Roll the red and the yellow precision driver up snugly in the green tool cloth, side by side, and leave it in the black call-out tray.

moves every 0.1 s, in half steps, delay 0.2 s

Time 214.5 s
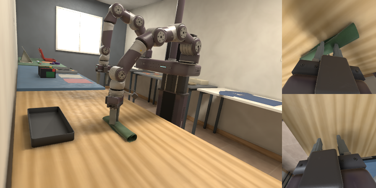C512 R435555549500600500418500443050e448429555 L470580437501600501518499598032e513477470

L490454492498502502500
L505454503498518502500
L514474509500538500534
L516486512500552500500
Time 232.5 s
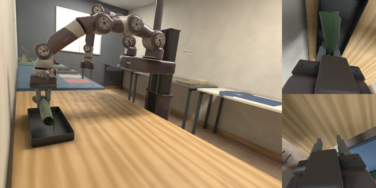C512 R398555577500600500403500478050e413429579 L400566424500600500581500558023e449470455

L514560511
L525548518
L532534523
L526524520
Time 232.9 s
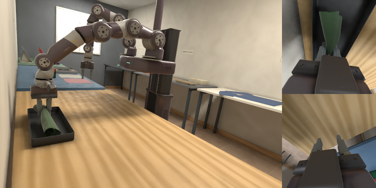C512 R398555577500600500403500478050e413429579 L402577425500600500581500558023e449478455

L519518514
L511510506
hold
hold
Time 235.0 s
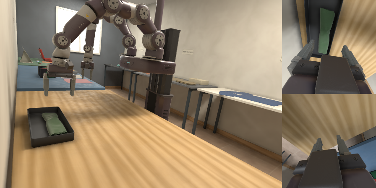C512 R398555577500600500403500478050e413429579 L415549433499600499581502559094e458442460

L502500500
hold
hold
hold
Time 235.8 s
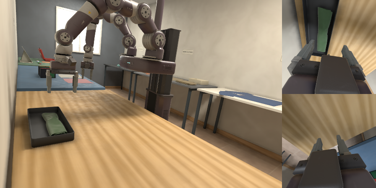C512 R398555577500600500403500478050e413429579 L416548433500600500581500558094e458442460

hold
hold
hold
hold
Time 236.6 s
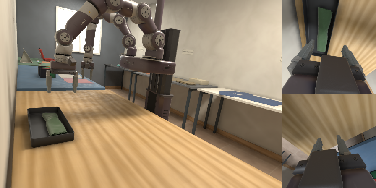C512 R398555577500600500403500478050e413429579 L416548433500600500581500558094e458442460

done
